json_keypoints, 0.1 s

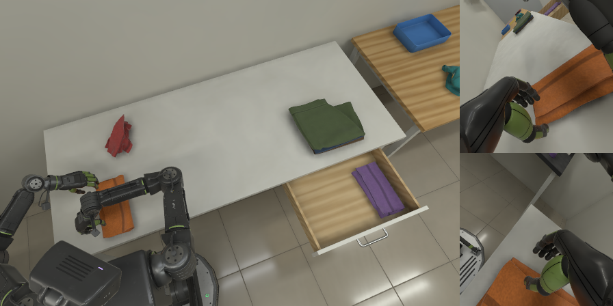R 321 116 878, -2 -14 -99, -4 99 -13, 46, tips 15 16 124, 21 78 125, 4 78 125, -13 79 122, -27 81 109. L 502 122 879, 0 -12 -99, -4 99 -12, 47, tips 15 -16 124, 21 -77 126, 4 -78 125, -13 -78 122, -28 -80 109. Base. Camera -84 -364 2066, 41 -13 -90, -33 -94 -2
{"right": {"points": [323.2, 131.8, 996.7, 322.5, 82.7, 882.3, 319.7, 148.4, 873.3], "thumb": [14.7, 16.4, 124.2], "index": [20.9, 77.8, 125.1], "middle": [4.0, 77.6, 124.9], "ring": [-12.6, 78.6, 121.9], "little": [-27.4, 80.6, 109.4]}, "left": {"points": [501.5, 136.9, 998.6, 500.3, 155.7, 875.4, 503.2, 89.3, 883.5], "thumb": [14.6, -15.6, 124.4], "index": [20.9, -77.3, 125.6], "middle": [3.6, -77.9, 125.4], "ring": [-12.6, -78.3, 121.6], "little": [-27.5, -80.4, 109.2]}, "base": [0.0, 0.0, 0.000]}

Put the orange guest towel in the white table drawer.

{"right": {"points": [322.6, 130.2, 989.6, 322.0, 79.4, 875.5, 319.1, 148.4, 866.1], "thumb": [14.7, 14.4, 124.3], "index": [20.9, 78.0, 125.1], "middle": [4.0, 79.6, 124.9], "ring": [-12.6, 78.7, 121.9], "little": [-27.4, 80.7, 109.4]}, "left": {"points": [501.0, 135.2, 992.4, 499.8, 155.3, 869.1, 502.7, 86.4, 877.4], "thumb": [14.8, -15.4, 124.4], "index": [20.9, -79.3, 125.6], "middle": [3.6, -78.9, 125.4], "ring": [-12.6, -80.3, 121.6], "little": [-27.5, -80.6, 109.2]}}
